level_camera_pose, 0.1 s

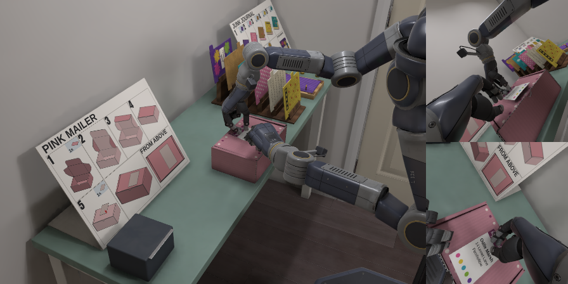R 87 714 1149, 36 93 -6, -93 36 4, 6, tips 15 36 124, 24 57 126, 6 58 125, -10 40 66, -21 39 59. L 127 698 1038, -29 72 63, 27 69 -67, 9, tips 15 -35 124, 23 -59 126, 6 -59 126, -10 -40 66, -21 -39 59. Base. Camera 815, 0 56 83, 100 1 0
R522679537536593494407536504006t500500500i500500500m500500500r500500500l500500500 L532675510471572563527569433009t500500500i500500500m500500500r500500500l500500500 B500500500

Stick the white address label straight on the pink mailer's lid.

R522681537537593494407537504017i502515502m500508503 L529675511482574564518567428008i500501500
